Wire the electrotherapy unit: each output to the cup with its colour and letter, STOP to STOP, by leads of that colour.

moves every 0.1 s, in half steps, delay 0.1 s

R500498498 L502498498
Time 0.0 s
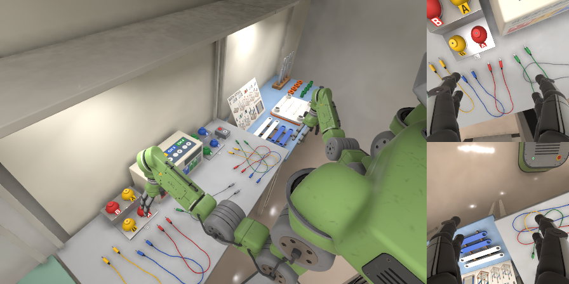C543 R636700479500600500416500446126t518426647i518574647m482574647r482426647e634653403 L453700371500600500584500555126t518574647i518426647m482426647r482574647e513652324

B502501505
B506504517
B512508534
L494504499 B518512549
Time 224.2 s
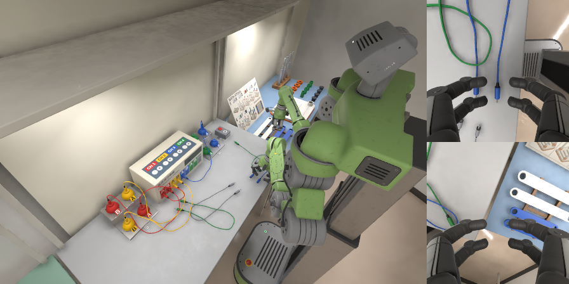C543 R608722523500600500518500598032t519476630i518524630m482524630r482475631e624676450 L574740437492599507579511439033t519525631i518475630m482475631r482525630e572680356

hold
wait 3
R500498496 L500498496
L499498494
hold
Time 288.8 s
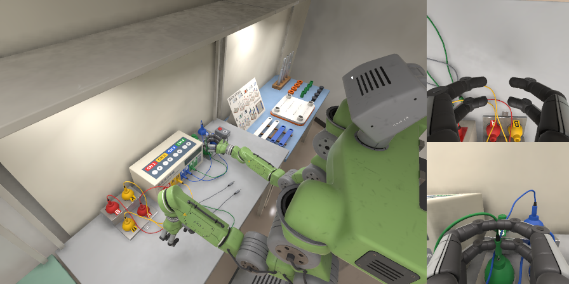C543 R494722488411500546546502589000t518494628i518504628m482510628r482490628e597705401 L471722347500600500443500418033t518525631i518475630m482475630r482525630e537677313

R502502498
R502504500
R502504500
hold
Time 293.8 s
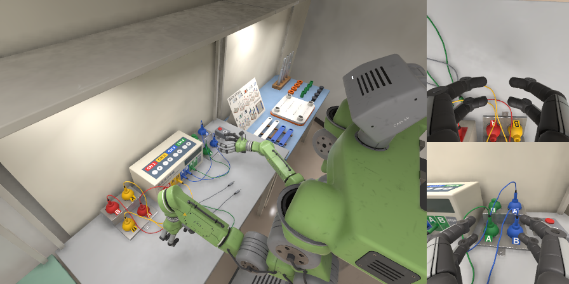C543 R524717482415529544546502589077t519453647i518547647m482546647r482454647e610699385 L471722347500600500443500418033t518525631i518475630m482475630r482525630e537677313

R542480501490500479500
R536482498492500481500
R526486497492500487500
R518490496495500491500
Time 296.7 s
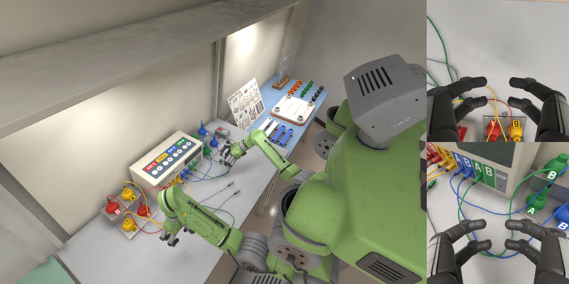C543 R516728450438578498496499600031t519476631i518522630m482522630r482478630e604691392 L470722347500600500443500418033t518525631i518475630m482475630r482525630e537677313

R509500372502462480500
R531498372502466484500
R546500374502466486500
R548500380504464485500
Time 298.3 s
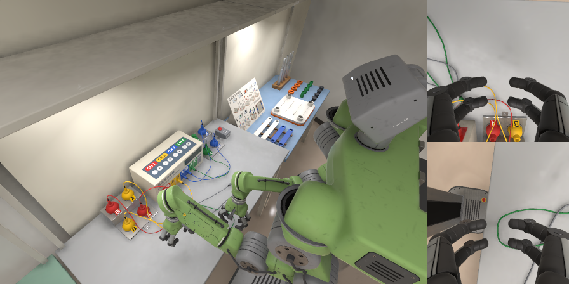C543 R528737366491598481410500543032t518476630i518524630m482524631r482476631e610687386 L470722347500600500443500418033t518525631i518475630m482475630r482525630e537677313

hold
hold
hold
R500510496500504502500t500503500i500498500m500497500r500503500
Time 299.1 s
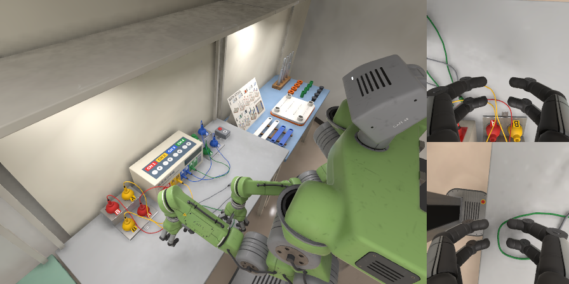C543 R527743364490598481412500548024t518480630i518521630m482520631r482480631e610689386 L470722347500600500443500418033t518525631i518475630m482475630r482525630e537677313

R502520498t500502500
R502512500t500500499i500497499m500497498r500504498
Rt500504498i500492497m500491496r500509496
Rt500507496i500487494m500486494r500514494
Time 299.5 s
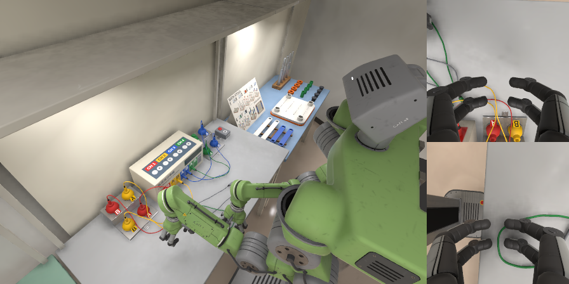C543 R527746364489598481413500548020t518482630i518518630m482517630r482483630e610690386 L471722347500600500443500418033t518525631i518475630m482475630r482525630e537677313

Ri500489495m500489495r500510495
Rt500500502i500502503m500502503r500498503
Rt500500504i500501505m500501505r500500505
Rt500501504i500500505m500500505
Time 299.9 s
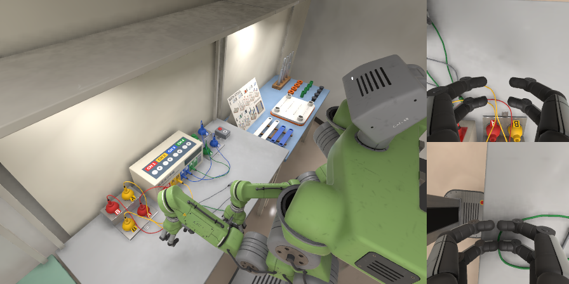C543 R527747364489598481413500548006t518487628i518509627m482508627r482491627e610690386 L470722347500600500443500418033t518525631i518475630m482475630r482525630e537677313

Rt500505501
Rt500506500i500495500m500496501r500504501
Rt500506500i500496500
Rt500505500i500495500m500495500r500505500
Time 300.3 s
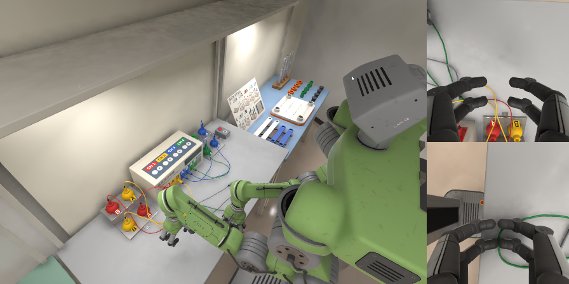C543 R527746364489598481413500548000t519492631i518507631m482507631r482493631e610690386 L471722347500600500443500418033t518525631i518475630m482475630r482525630e537677313

Rt500505500i500495500m500495500
Rt500505499i500494499m500499499r500501499
Rt500506499m500499499r500501499
Rt500504497i500494496m500495497r500505497
Rt500510492i500484488m500485491r500515491
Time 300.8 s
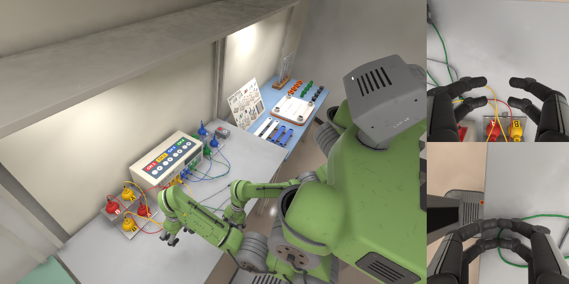C543 R527746364489598481413500548000t519494633i518506633m482507631r482493631e610690386 L471722347500600500443500418033t518525631i518475630m482475630r482525630e537677313

Rt500516485i500474478m500476482r500524482
R502498500500500502500t500521481i500469471m500470474r500530474
R500482502504500504500
R496460502511500507500t500520483i500470473
R493438505519498510500m500470473
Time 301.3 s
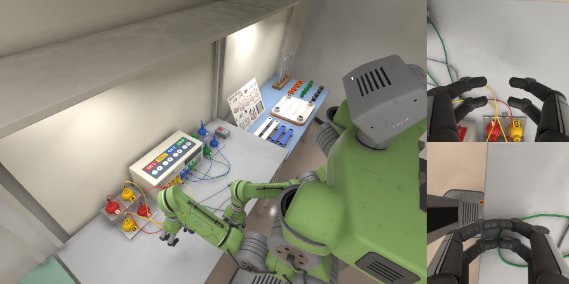C543 R527745364488598483413498548000t519496631i518505631m482507631r482493631e610690386 L470722347500600500443500418033t518525631i518475630m482475630r482525630e537677313

R491420507528496513500
R487404512532496516500
R484398516533496520500
R480394520527492525500
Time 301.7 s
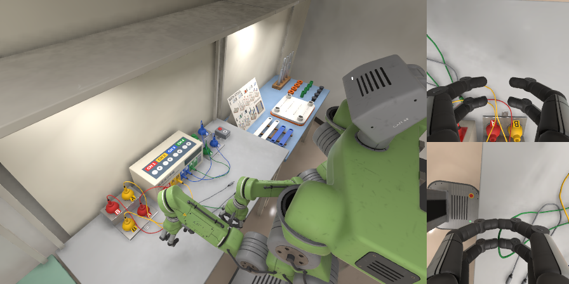C543 R524726367477597503413478544000t519496631i518505631m482507631r482493631e609684386 L470722347500600500443500418033t518525631i518475630m482475630r482525630e537677313

R479396525517488528500
R479400529511486529500
R478400533509484529500
R476400535508484531500
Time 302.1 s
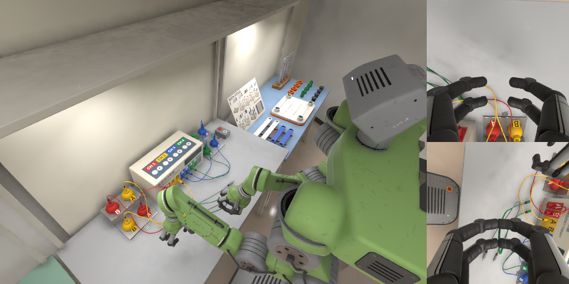C543 R519706372459590512416458534000t519496631i518505631m482507631r482493631e611683386 L470722347500600500443500418033t518525631i518475630m482475630r482525630e537677313

R476402537508484531500
R476404535508484531500
R474402535508484533500
R474402535508486533500
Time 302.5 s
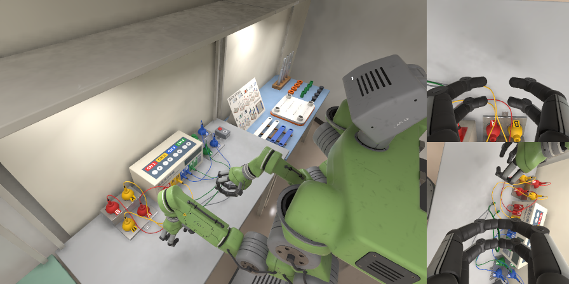C543 R513684380438578510425438521000t519496631i518505631m482507631r482493631e611683386 L471722347500600500443500418033t518525631i518475630m482475630r482525630e537677313

R474400535510486533500
R476402537510484531500
R478406535508484531500
R479418531507488527500
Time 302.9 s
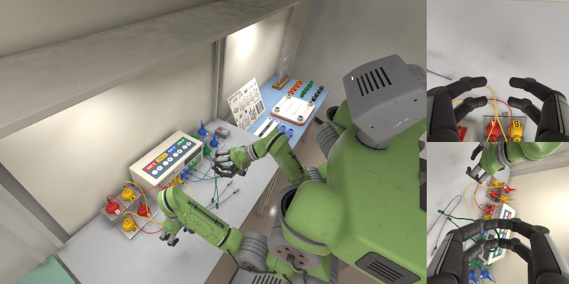C543 R506663387421561506440420508000t519496631i518505631m482507631r482493631e606683386 L471722347500600500443500418033t518525631i518475630m482475630r482525630e537677313

R483432524507490521500
R488450518504494516500
R493466511501496510500
R498484504
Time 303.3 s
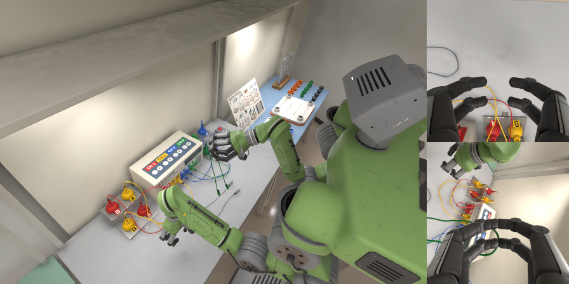C543 R502647393412547501453412501000t519496631i518505631m482507631r482493631e601681387 L470722347500600500443500418033t518525631i518475630m482475630r482525630e537677313

hold
hold
hold
hold
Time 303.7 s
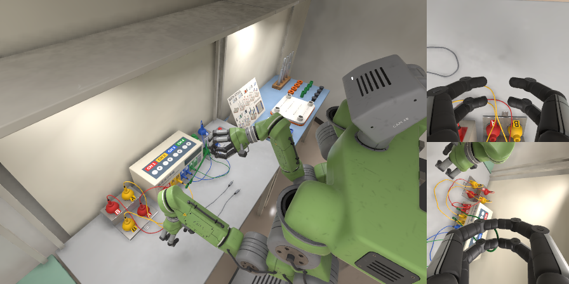C543 R501645394411545500455411500000t519496631i518505631m482507631r482493631e600681387 L471722347500600500443500418033t518525631i518475630m482475630r482525630e537677313

R504500500
hold
hold
hold
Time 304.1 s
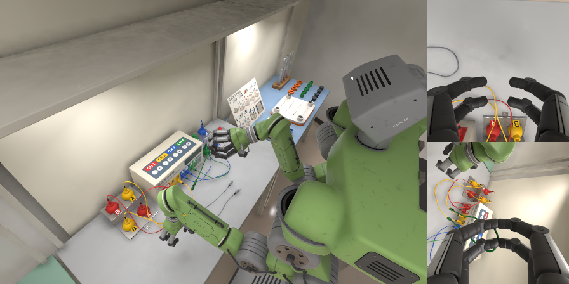C543 R501646394411545500455411500000t519496631i518505631m482507631r482493631e600681387 L471722347500600500443500418033t518525631i518475630m482475630r482525630e537677313

hold
hold
hold
hold
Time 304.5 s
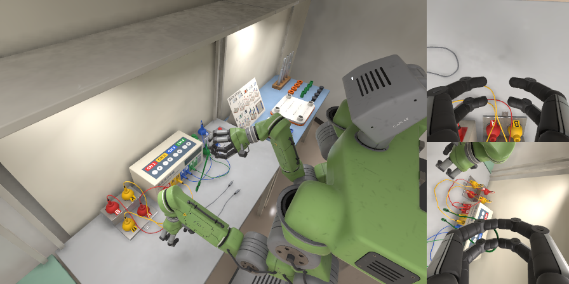C543 R501646394411545500455411500000t519496631i518505631m482507631r482493631e600681387 L471722347500600500443500418033t518525631i518475630m482475630r482525630e537677313

hold
hold
hold
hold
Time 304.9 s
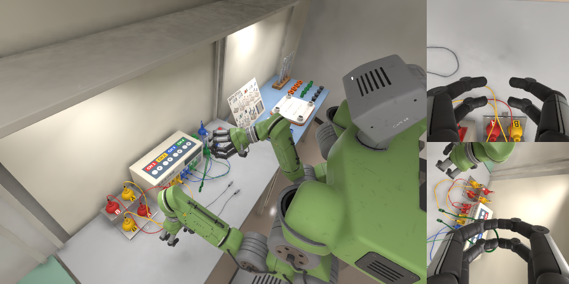C543 R501646394411545500455411500000t519496631i518505631m482507631r482493631e600681387 L471722347500600500443500418033t518525631i518475630m482475630r482525630e537677313

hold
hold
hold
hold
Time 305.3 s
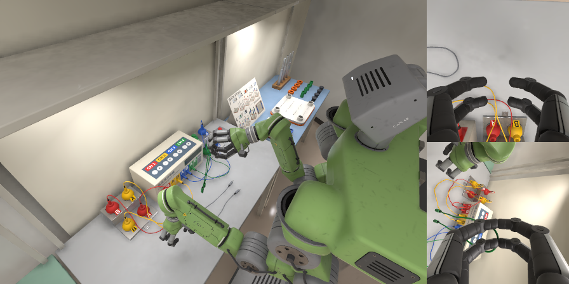C543 R501646394411545500455411500000t519496631i518505631m482507631r482493631e600681387 L471722347500600500443500418033t518525631i518475630m482475630r482525630e537677313

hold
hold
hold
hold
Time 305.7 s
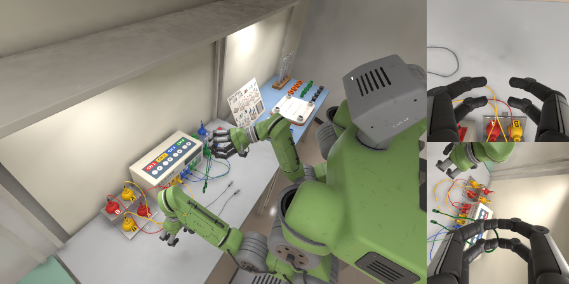C543 R501646394411545500455411500000t519496631i518505631m482507631r482493631e600681387 L471722347500600500443500418033t518525631i518475630m482475630r482525630e537677313

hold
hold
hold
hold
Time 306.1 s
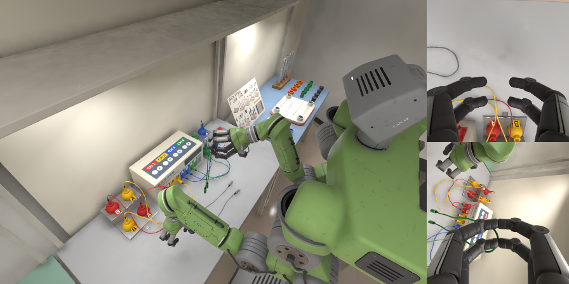C543 R501646394411545500455411500000t519496631i518505631m482507631r482493631e600681387 L471722347500600500443500418033t518525631i518475630m482475630r482525630e537677313

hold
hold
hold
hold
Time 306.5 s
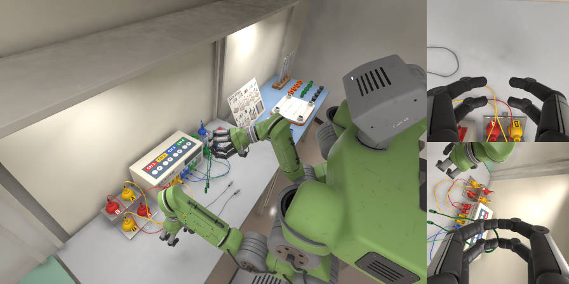C543 R501646394411545500455411500000t519496631i518505631m482507631r482493631e600681387 L471722347500600500443500418033t518525631i518475630m482475630r482525630e537677313

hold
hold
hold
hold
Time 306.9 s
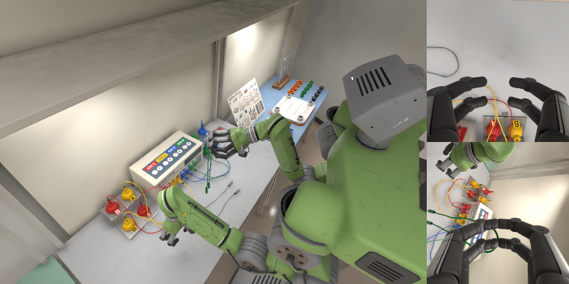C543 R501646394411545500455411500000t519496631i518505631m482507631r482493631e600681387 L471722347500600500443500418033t518525631i518475630m482475630r482525630e537677313

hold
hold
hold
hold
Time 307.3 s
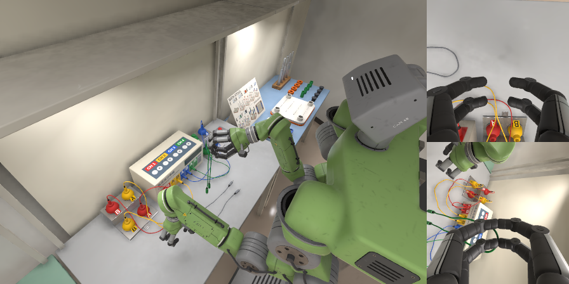C543 R501646394411545500455411500000t519496631i518505631m482507631r482493631e600681387 L471722347500600500443500418033t518525631i518475630m482475630r482525630e537677313

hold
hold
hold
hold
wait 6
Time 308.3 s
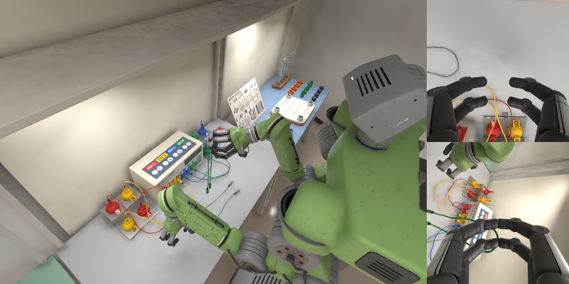C543 R501646394411545500455411500000t519496631i518505631m482507631r482493631e600681387 L471722347500600500443500418033t518525631i518475630m482475630r482525630e537677313

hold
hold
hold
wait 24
R504500516
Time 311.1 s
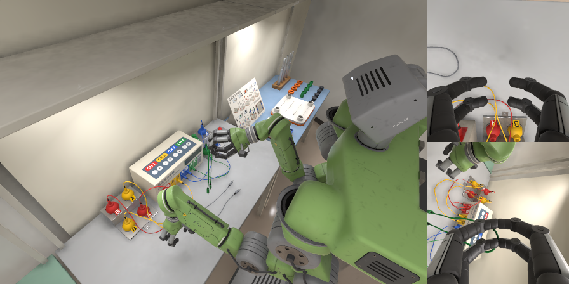C543 R501646394411545500455411500000t519496631i518505631m482507631r482493631e600681387 L471722347500600500443500418033t518525631i518475630m482475630r482525630e537677313

R504504534500498500500
R504506552500496500500
R504506568500496500500
R506508590502494500500
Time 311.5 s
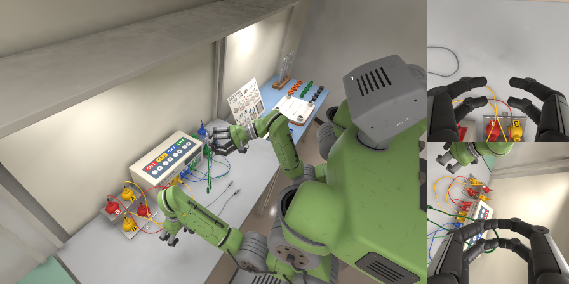C543 R501647402411546499454411499000t519496631i518505631m482507631r482493631e600680389 L470722347500600500443500418033t518525631i518475630m482475630r482525630e537677313

R512512607502492502500
R520512617500492502500
R528510620500494500500
R538508618
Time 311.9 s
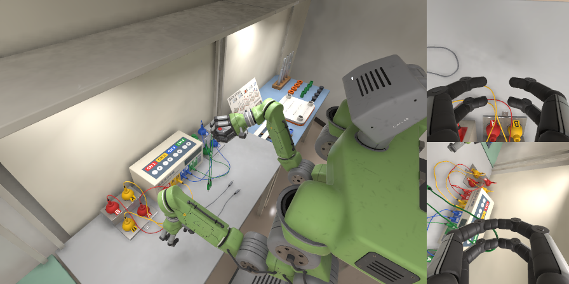C543 R504649425411545493455411496000t519496631i518505631m482507631r482493631e598678397 L470722347500600500443500418033t518525631i518475630m482475630r482525630e537677313

R546508618
R551508613500504500500
R553508611500506498500
R555510606502510496500
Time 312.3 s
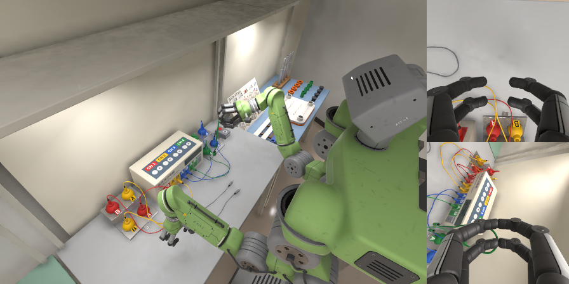C543 R512651448411545493455411496000t519496631i518505631m482507631r482493631e598675404 L471722347500600500443500418033t518525631i518475630m482475630r482525630e537677313

R556510604502516496500
R558512604501520494500
R558516602501524492500
R558524602499528492500
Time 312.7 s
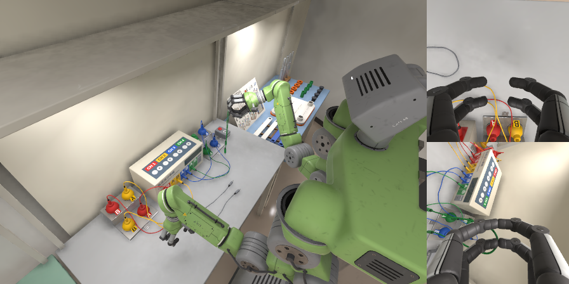C543 R524654471412548501452412501000t519496631i518505631m482507631r482493631e599672414 L471722347500600500443500418033t518525631i518475630m482475630r482525630e537677313

R556532600499530490500
R555542596499532488500
R556552586498532486500
R561568561496530484500
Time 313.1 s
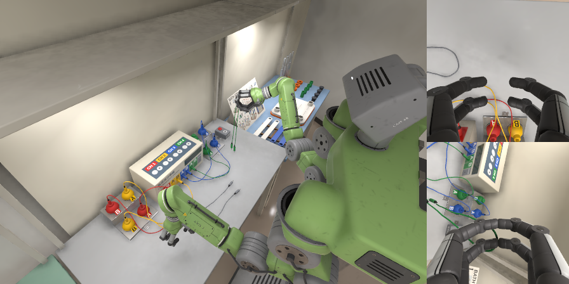C543 R539662497419555520447417514000t519496631i518505631m482507631r482493631e602671422 L471722348500600500443500418033t518525631i518475630m482475630r482525630e537677313

R566582533496526482500
R568592498494520481500
R565596472492516479500
R562596461491514477500
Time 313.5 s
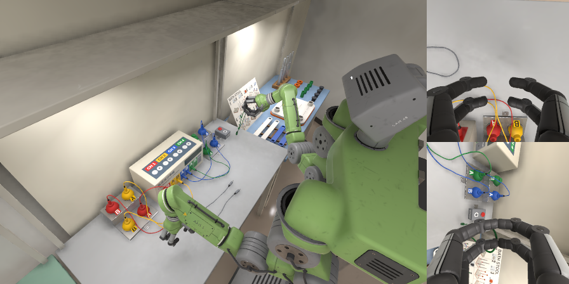C543 R551678503429565529441424525000t519496631i518505631m482507631r482493631e605676418 L471722348500600500443500418033t518525631i518475630m482475630r482525630e537677313

R561594457489512477500
R563594456490508479500
R563592456492504479500
R565592454492498481500
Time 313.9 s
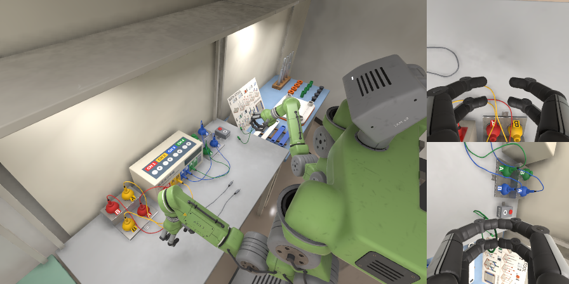C543 R567702493445578529431437536000t519496631i518505631m482507631r482493631e608684403 L471722347500600500443500418033t518525631i518475630m482475630r482525630e537677313

R567592452492490483500
R567590452492486483500
R567588452492486483500
R567586452492486483500
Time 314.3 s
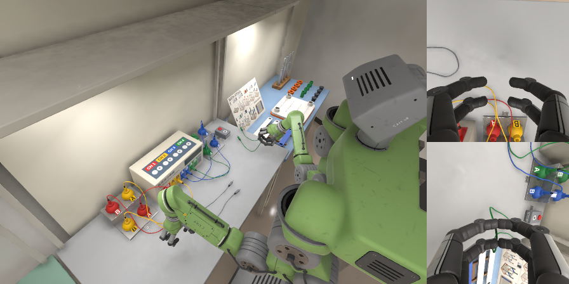C543 R582722483454586521421449534000t519496631i518505631m482507631r482493631e609689394 L471722347500600500443500418033t518525631i518475630m482475630r482525630e537677313

R563582454494486485500
R552568464495488489500
R541554469495492491500
R532538478497496492500
